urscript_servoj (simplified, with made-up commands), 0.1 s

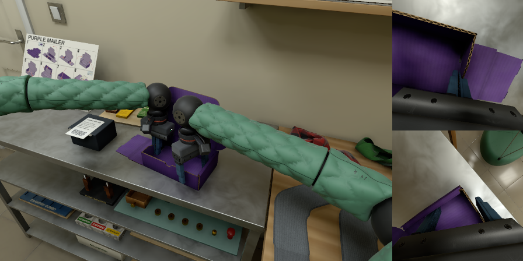R joints 95 23 -89 98 97 -100 15, 736 29 38, -7 -14 -99, -87 50 -1, 82. L joints 105 40 -106 95 105 -87 45, 808 198 16, -11 1 -99, 13 99 0, 2. Torso joints 471. Base. Camera 242 -136 563, 78 26 -57, 35 -94 5
right: servoj([1.6639, 0.3970, -1.5607, 1.7085, 1.6913, -1.7520, 0.2661])
right: rq_move(66)
left: servoj([1.8347, 0.7039, -1.8539, 1.6627, 1.8313, -1.5178, 0.7775])
left: rq_move(250)
set_torso([0.471])
set_base([0.000, 0.000, 0.0000])

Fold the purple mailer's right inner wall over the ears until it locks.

right: servoj([1.6611, 0.3979, -1.5661, 1.7016, 1.6994, -1.7618, 0.2948])
right: rq_move(64)
left: servoj([1.8187, 0.6982, -1.8694, 1.6500, 1.8335, -1.5278, 0.7735])
left: rq_move(255)
set_torso([0.469])
set_base([0.000, 0.000, 0.0001])
